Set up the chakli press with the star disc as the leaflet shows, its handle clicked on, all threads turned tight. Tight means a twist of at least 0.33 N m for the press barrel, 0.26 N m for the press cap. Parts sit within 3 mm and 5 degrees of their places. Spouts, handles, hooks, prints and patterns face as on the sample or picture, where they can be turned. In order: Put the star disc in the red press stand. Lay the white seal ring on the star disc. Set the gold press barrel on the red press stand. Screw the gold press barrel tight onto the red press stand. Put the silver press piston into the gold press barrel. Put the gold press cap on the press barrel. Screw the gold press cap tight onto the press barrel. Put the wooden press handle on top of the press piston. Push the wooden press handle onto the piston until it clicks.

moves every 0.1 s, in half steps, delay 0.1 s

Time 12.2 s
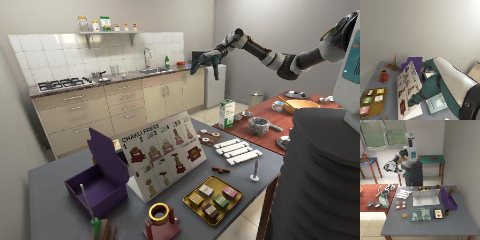C524 R527536462482583447407468481096t515488623i521606624m504606625r487607622l472604602e629533471

R545496507505488478500
R544494505505488480500
R542494506503488482500
R538492506503490484500
R534490506503490484500
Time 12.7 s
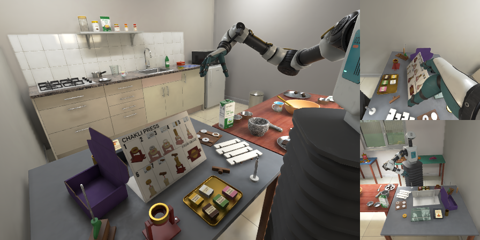C524 R539536465502586449405485471096t515488623i521606624m504606625r487607622l472604602e630528473

R532492504503492486500
R530492504503492488500
R526492504503494490500
R522492503502494492500
R516494501502496492500
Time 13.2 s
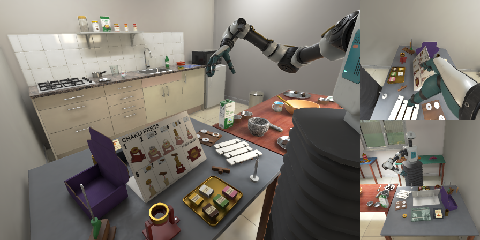C524 R547535467515586452407497464096t515488623i521606624m504606625r487607622l472604602e631525474

R512494499
R508496500502498496500
R506496498500498498500
hold
hold
